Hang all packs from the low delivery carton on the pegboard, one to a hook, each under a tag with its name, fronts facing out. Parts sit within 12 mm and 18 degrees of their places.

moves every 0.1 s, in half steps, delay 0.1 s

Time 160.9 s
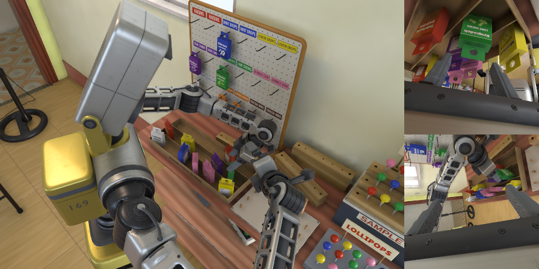C544 R539659386489547588544581462110e517644273 L526721436450586509482500402067e489660460

L500560500
L500552500
L500538500
L502520499
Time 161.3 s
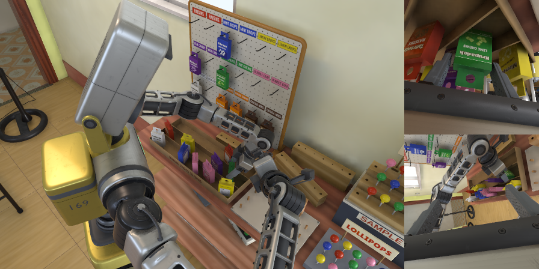C544 R539659386489547588544581462110e517644273 L526732436449586509483500401067e489665456

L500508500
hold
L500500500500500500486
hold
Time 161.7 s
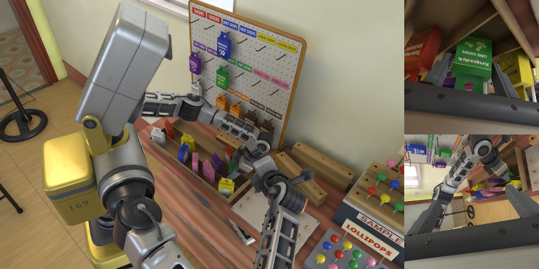C544 R539658386489547588544581462110e517644273 L526733436449586509483500401055e489666456

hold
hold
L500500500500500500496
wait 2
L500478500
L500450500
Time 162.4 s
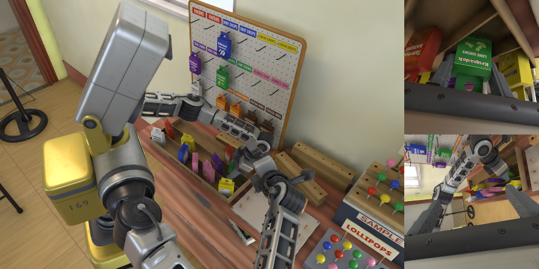C544 R539659386489547588544581462110e517644273 L526731436449586509483500401055e489665456

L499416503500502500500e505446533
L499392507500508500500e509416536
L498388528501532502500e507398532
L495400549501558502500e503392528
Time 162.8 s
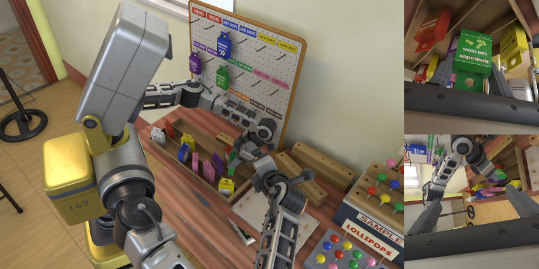C544 R539658386489547588544581462110e517644273 L526714437451586512478500402055e490655462

Re500500500 L495416565502574504500e493388526
L495426576502582504500e481398530
L496436582502584504500e465420542
L500444585501584502500e454438552
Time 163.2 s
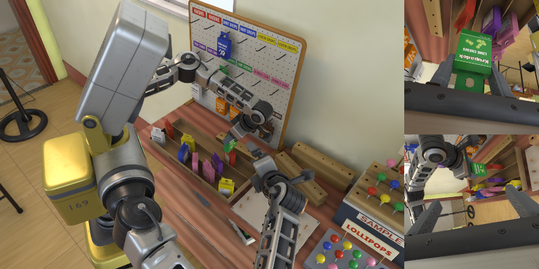C544 R539659386489547588544581462110e517645273 L525695454466585540424501435055e486628471

L502448589501584502500e444446557
L504452588503586501500e433456563
L504456588503586501500e421464566
L506460589503586501500e410482570
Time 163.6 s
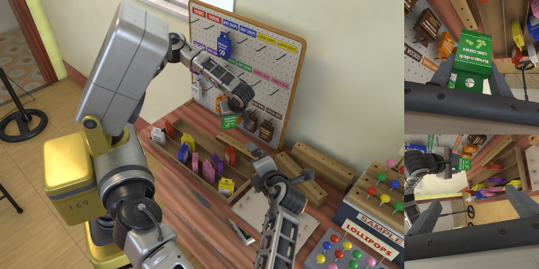C544 R539658386489547588544581462110e517645273 L526685470492584553401501484055e477620481

L508464588503584501500
L511468589503584501500
L515472589502580499500
L519480587502572499500
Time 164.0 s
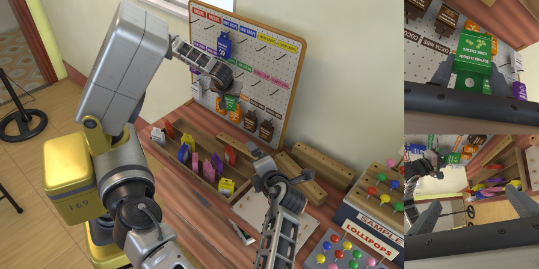C544 R539658386489547588544581462110e517645273 L529677492528584547414501551055e450619498

L521490574502550499500
L521498555502524499500
L513502527503508501500
hold
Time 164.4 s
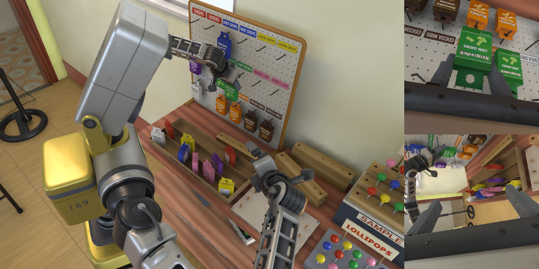C544 R539659386489547588544581462110e517645273 L532676504539583540428500570055e442622501

L500500500500500500500
L500500500
hold
hold
